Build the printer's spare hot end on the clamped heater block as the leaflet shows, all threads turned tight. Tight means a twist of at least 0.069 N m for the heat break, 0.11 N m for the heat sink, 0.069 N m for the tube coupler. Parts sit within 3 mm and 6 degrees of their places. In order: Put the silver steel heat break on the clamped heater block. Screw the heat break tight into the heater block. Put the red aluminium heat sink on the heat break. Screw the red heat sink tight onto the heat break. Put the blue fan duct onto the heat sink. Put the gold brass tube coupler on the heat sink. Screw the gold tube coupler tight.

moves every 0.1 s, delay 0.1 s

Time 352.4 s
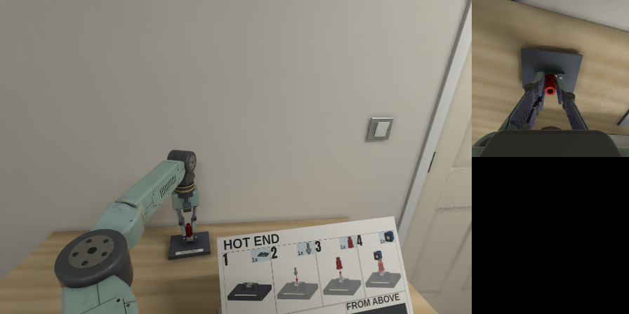C520 R459621405500600500597500522020e446571316

R500500500500513500512
R500500500500505500500
R500500500500502500500
hold
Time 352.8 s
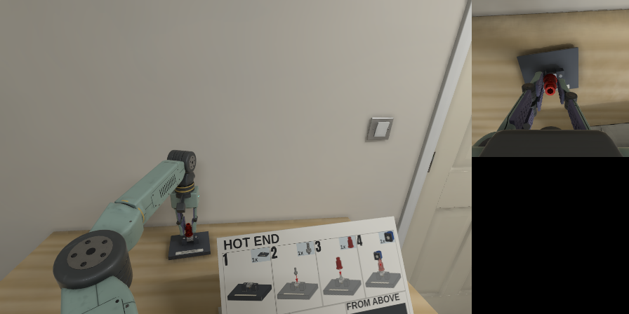C520 R459621405500600501600500504030e446572316

hold
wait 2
R500500500500477500500
R500500500500455500500
R500500500500445500500
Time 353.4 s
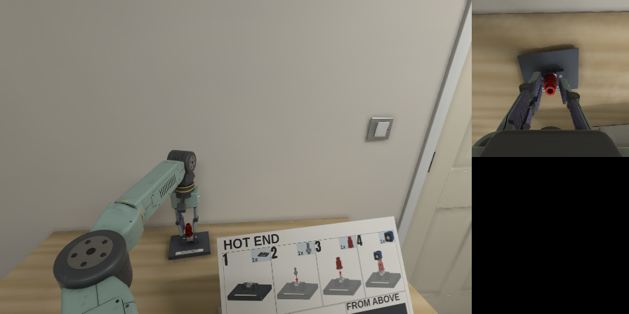C520 R459621405500600501599500516032e446571316

R500500500500445500500
R500500500500445500500
R500500501500444500500
R500500501500444500500
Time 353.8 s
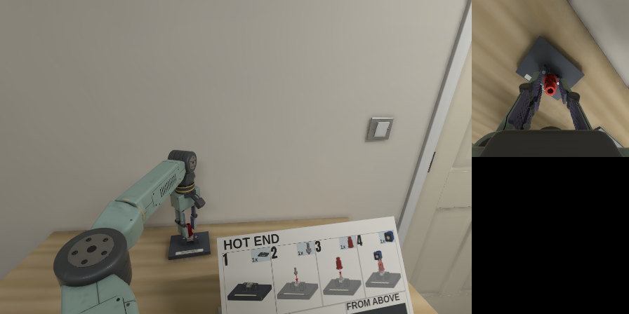C520 R459621405500600500556500583032e446570316

R500500500500445500500
R500500499500446500500
R500500500500445500500
R500500500500445500500
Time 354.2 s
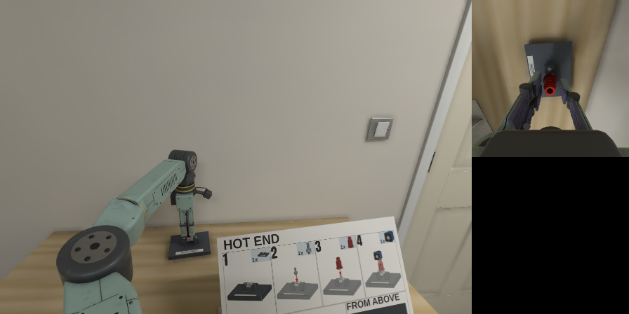C520 R459621405499600500477500597032e447569316

R499500500500445500500
R499500500500445500500
R500500500500444500500
R500500500500445500500
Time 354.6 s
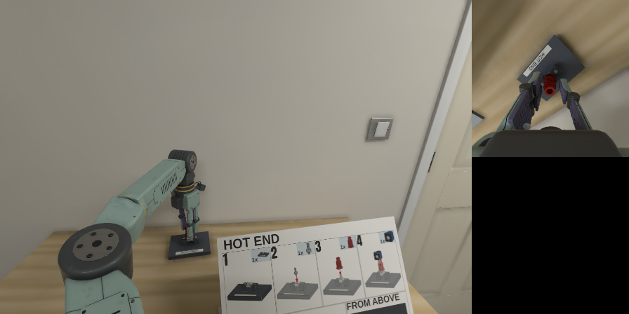C520 R459621405500600499413500550032e447568316

R500500499500445500500
R500500499500445500500
R500499500500444500500
R500499500500445500500
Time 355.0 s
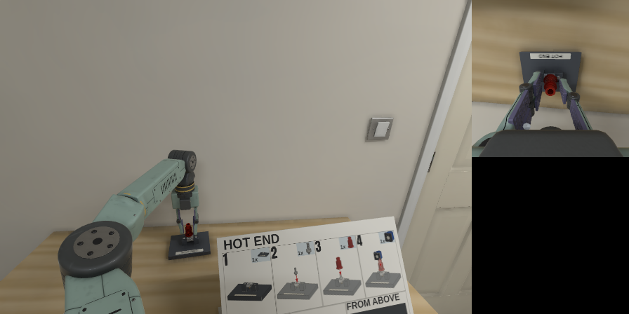C520 R459621405500600499404500471032e447567316

R500500500500445500500
R500501500500445500500
R500500500500445500500
R500500500500446500500
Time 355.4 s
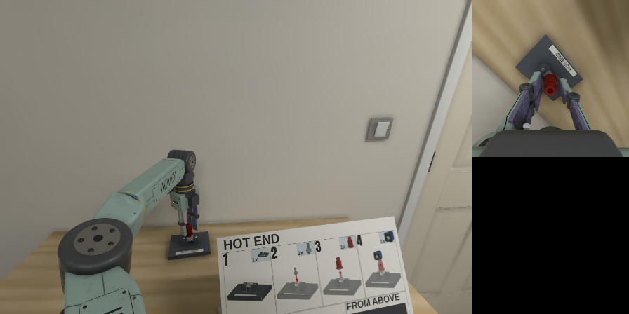C520 R459621405501600500457500410032e448565316

R500499500500444500500
R500500500500444500500
R500500500500445500500
R500500500500446500500
